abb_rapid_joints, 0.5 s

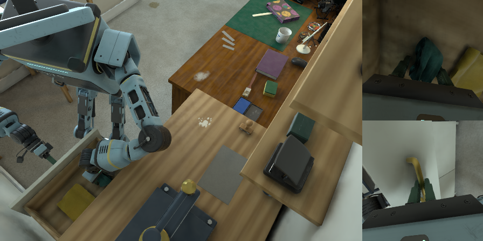R joints 69 37 -87 111 -150 26 -71, 408 14 741, 30 76 -58, -21 -53 -82, 12. L joints 98 45 -111 112 63 -65 149, 392 211 698, -1 1 -100, 96 -29 -1, 63. Torso joints 409. Base. Camera 683 623 1827, -52 -9 -85, -24 97 4
T_ROB_R: MoveAbsJ [69.2,37.3,-87.0,111.1,-150.2,26.4,-71.1], vmax, fine, tool0;
T_ROB_R: g_MoveTo 11.8;
T_ROB_L: MoveAbsJ [98.2,44.8,-111.5,112.2,62.9,-65.1,149.0], vmax, fine, tool0;
T_ROB_L: g_MoveTo 62.7;
Set_torso [408.9];
Set_base [0.0,0.0,0.0];

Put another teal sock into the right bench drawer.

T_ROB_R: MoveAbsJ [69.2,37.2,-87.0,111.1,-150.1,26.5,-70.9], vmax, fine, tool0;
T_ROB_R: g_MoveTo 1.4;
T_ROB_L: MoveAbsJ [100.0,46.1,-110.3,114.9,64.5,-67.3,149.1], vmax, fine, tool0;
T_ROB_L: g_MoveTo 64.0;
Set_base [0.1,0.2,0.0];
